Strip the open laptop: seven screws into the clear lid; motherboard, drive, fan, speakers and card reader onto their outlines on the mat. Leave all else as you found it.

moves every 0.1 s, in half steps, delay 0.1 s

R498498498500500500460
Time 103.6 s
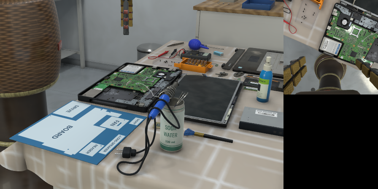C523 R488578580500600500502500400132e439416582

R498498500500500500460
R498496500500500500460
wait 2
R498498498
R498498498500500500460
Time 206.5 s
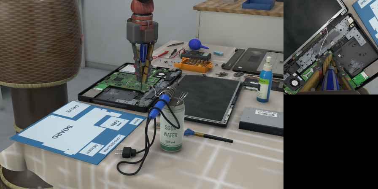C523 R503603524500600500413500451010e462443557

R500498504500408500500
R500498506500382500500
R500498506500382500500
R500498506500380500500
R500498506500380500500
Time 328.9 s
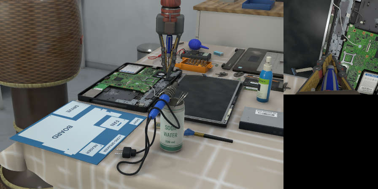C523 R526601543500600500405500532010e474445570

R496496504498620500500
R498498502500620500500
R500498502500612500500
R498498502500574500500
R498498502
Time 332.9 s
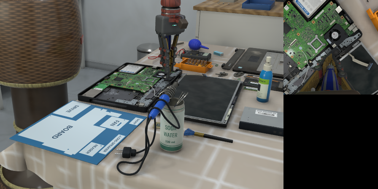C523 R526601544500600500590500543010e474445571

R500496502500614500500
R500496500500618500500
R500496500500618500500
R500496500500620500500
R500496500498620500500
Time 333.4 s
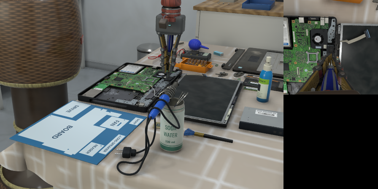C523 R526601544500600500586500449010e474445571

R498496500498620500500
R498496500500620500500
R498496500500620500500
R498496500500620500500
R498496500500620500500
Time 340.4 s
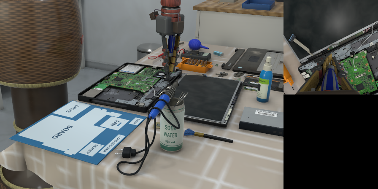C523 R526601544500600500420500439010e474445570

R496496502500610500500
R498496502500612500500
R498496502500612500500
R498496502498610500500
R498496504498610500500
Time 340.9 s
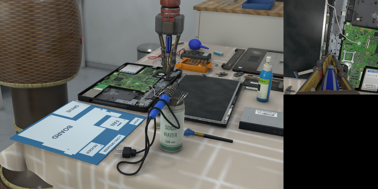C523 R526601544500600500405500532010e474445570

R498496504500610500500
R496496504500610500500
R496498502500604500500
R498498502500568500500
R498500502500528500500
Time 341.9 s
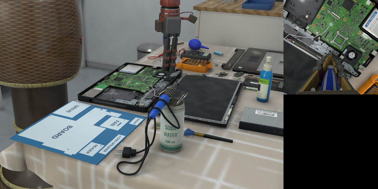C523 R526601544500600500471500596010e474445570

R498500502500380500500
R498500502500378500500
R498500502502378500500
R498500502502378500500
R500500500500378500500
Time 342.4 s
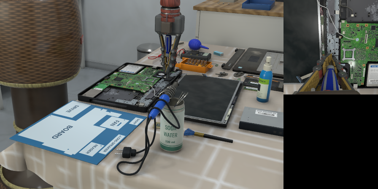C523 R526601544500600499403500526010e474445570

R500500502500378500500
R500500502500378500500
R500500502500378500500
R498500502500378500500
R498500502500378500500
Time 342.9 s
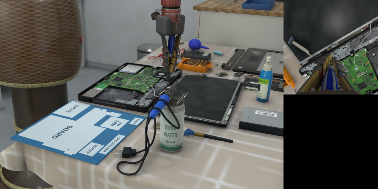C523 R526601544500600500429500429010e474445570

R498500502500380500500
R498500504500380500500
R498500504500378500500
R498500504500378500500
R498500504500378500500
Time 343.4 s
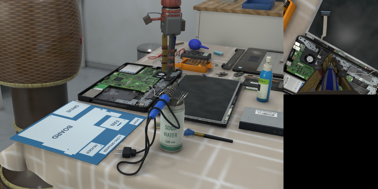C523 R526601544500600500526500403010e474445571

R496500504500378500500
R496500502500378500500
R496500502500378500500
R496500502500378500500
R496500504500378500500
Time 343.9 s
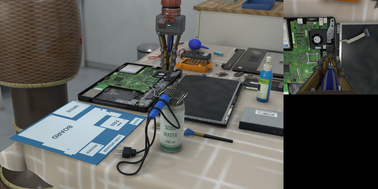C523 R526601544500600500597500474010e474445571

R496500502500386500500
R496500502500426500500
R498500502500468498500
hold
hold
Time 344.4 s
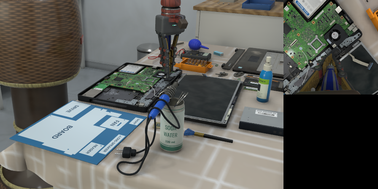C523 R526601544500600500588500547010e474445571

hold
R498496502
R500494502500508500500
R500494502500546500500
R500494502500588500500
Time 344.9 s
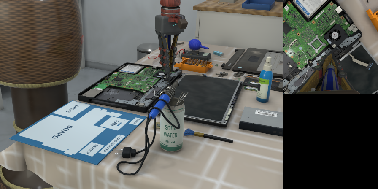C523 R526601544500600500590500543010e474445571

R498496502500614500500
R500496500500620500500
R500496500500620500500
R500496500500618500500
R498496500500618500500
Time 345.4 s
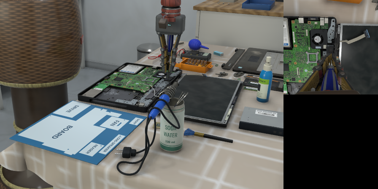C523 R526601544500600500586500448010e474445571

R498496500500620500500
R498496500500620502500
R498496500500620502500
R498496500498620500500
R498496500498620500500
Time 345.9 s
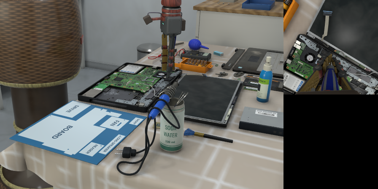C523 R526601544500600500498500400010e474445571

R496496500500620500500
R496496500500620500500
R496496500500620500500
R496496502498620500500
R496496502498620500500
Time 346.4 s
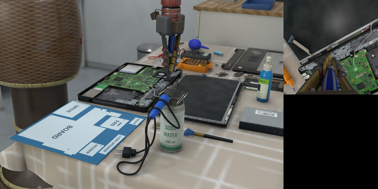C523 R526601543500600500418500443010e474445570

R496496504500620500500
R498496504500620498500
R498496502500620500500
R498496502500620500500
R498496502500620500500
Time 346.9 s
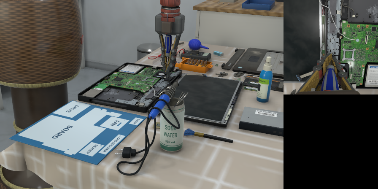C523 R526601544500600500414500552010e474445570

R498496504498620500500
R498498504498612500500
R498498504498572500500
R498500502500530500500
hold
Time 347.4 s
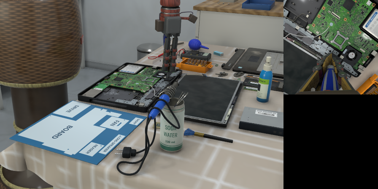C523 R526601544500600500480500598010e474445571

R498500502500492500500
R498500502500454500500
R498500500500410500500
R498500500500384500500
R498500500500380500500
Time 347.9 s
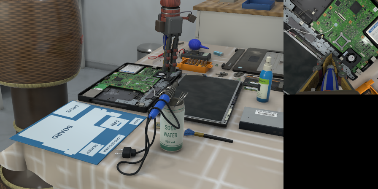C523 R526601544500600500454500589010e474445571

R498500500500380500500
R498500500500378500500
R498500500500378500500
R498500502500378500500
R498500502500378500500
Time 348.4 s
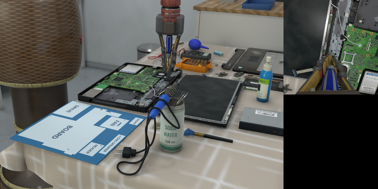C523 R526601543500600500400500505010e474445570

R498500502500386500500
R498500502500424500500
hold
hold
hold
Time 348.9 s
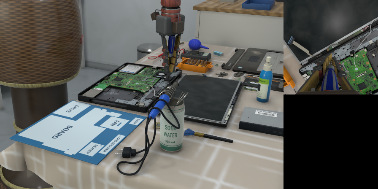C523 R526601543500600500423500436010e474445570

R498500502500452500500
R498500504500406500500
R498500504500380500500
R498500504500380500500
R498500504500378500500
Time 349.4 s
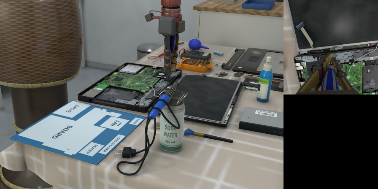C523 R526601544501600500474500403010e474445570

R498500504500378500500
R498500504500378500500
R496500504500386500500
R496500504500424500500
hold
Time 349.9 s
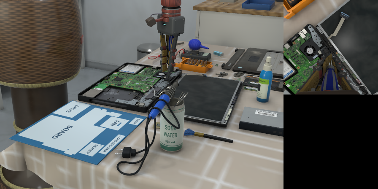C523 R527601544501600500568500426010e474445571

hold
hold
R496500502500452500500
R496500504500406500500
R496500504500380500500
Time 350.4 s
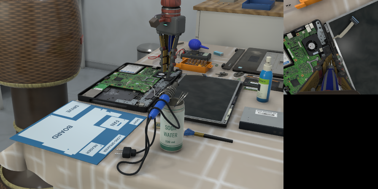C523 R526601544501600500584500446010e474445571

R496500504500378500500
R496500502500378500500
R496500502500386500500
R496500502500424500500
hold
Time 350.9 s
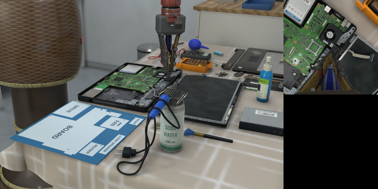C523 R526601544500600500591500542010e474445571

hold
hold
R498496502
R498494502500506500500
R498494502500542500500
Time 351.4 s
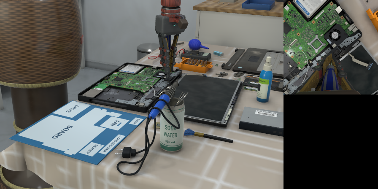C523 R526601544500600500588500547010e474445571

R500494502498582500500
R500494502498604500500
R500496502500610500500
R500496500500610500500
R498496500500610500500
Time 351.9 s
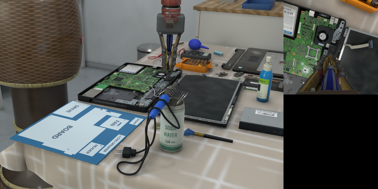C523 R526601544500600500599500483010e474445571

R498496500500610500500
R498496500500610500500
R498496500498610500500
R498496500498610500500
R498496500500612500500
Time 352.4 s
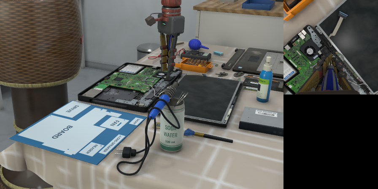C523 R526601544500600500542500409010e474445571

R498496500500612500500
R498496500500610500500
R496498502500610500500
R496496502500610500500
R496496502500610500500
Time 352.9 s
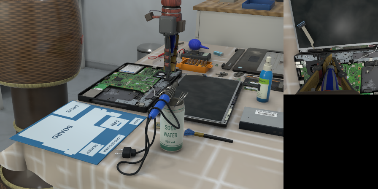C523 R526601544500600500441500419010e474445570

R498496500498610500500
R496496500498612500500
R496496502500612500500
R496496504500610500500
R498496504500610500500
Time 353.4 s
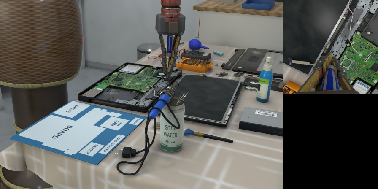C523 R526601543500600500400500493010e474445570

R498496504498610500500
R498496502498610500500
R498496502498610500500
R498496502500610498500
R498498504500604498500
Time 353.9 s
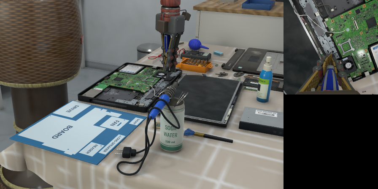C523 R526601544500600500445500584010e474444571

R498498504500568500500
R498500502500528500500
hold
R498500502500492500500
R498498502500454500500
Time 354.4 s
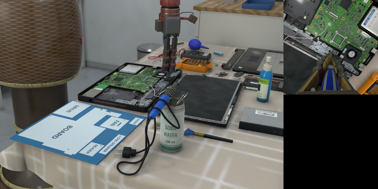C523 R526601544500600500482500598010e474445571

R498498500500410500500
R498498500500386500500
R498498500500380500500
R498498500500380500500
R498498500500380500500
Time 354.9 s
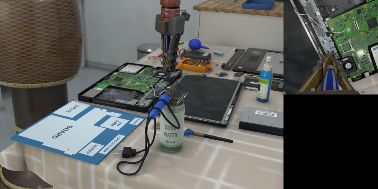C523 R526601544500600500416500554010e474445570

R498498500500380500500
R500498502500380500500
R500498502500380500500
R500498502500388500500
R500498502500426500500
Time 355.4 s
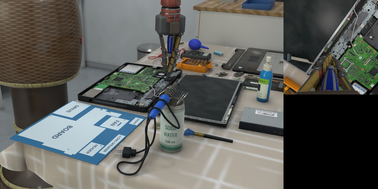C523 R526601543500600500407500463010e474445571

Re517496491
hold
hold
R498498502500500498500
hold
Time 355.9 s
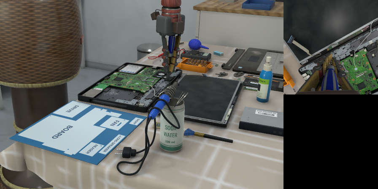C523 R526601544500600500424499435010e475444570

hold
hold
R500498502500454500500
R500498502500408500500
R500498502500382500500
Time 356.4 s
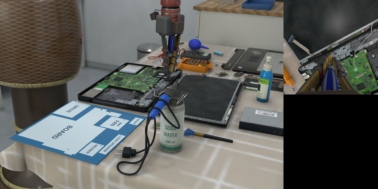C523 R526601544500600500431500428010e475444570

R500498502500380500500
R500498504500380500500
R498498504500380500500
R498498504500380500500
R498498502500388498500
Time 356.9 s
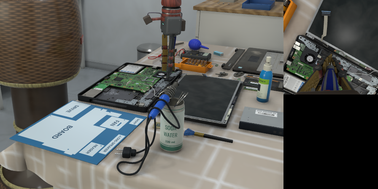C523 R526601544500600500536500407010e475445570

R498498502500426500500
R498498502500468500500
hold
hold
hold
